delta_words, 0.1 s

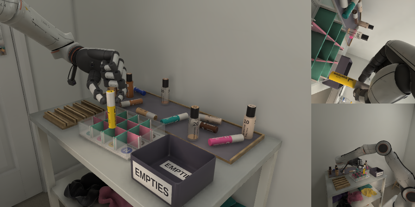R -122 253 651, 22 35 -91, 97 -1 23, 5, tips 21 48 176, 23 84 178, 9 64 89, -14 60 79, -31 59 72. Base. Camera 1200, 0 38 92, 100 -1 0

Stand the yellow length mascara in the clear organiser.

R right 3 down 3 near 1 close 5t501510497i501491497m500499500r500500500l501500500
